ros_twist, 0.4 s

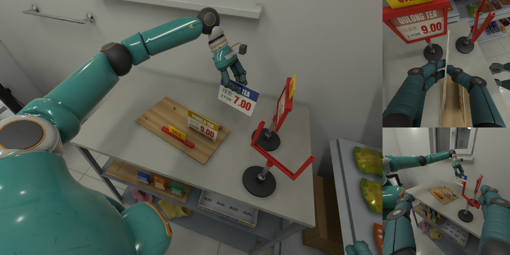R 321 -195 1170, 34 94 -7, 94 -33 8, 126, tips 0 -75 146, 12 74 147, -12 74 147. L 617 223 1076, 18 -60 -78, -96 -28 -1, 0, tips 0 7 145, 12 -6 146, -12 -6 146. Base. Camera 176 -114 1487, 38 53 -76, 82 -57 1

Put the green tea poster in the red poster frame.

right_twist: {linear: {x: 0.000, y: 0.000, z: 0.000}, angular: {x: 0.00, y: 0.00, z: 0.00}}
right_gripper: {position: 0.126}
right_thumb: {thumb_x: 0.000, thumb_y: 0.000, thumb_z: 0.000}
right_index: {index_x: 0.000, index_y: 0.000, index_z: 0.000}
right_middle: {middle_x: 0.000, middle_y: 0.000, middle_z: 0.000}
left_twist: {linear: {x: 0.014, y: -0.204, z: 0.094}, angular: {x: 0.01, y: -0.05, z: -0.14}}
left_gripper: {position: 0.000}
left_thumb: {thumb_x: 0.000, thumb_y: 0.000, thumb_z: 0.000}
left_index: {index_x: 0.000, index_y: 0.000, index_z: 0.000}
left_middle: {middle_x: 0.000, middle_y: 0.000, middle_z: 0.000}
cmd_vel: {linear: {x: 0.000, y: 0.000}, angular: {z: 0.000}}
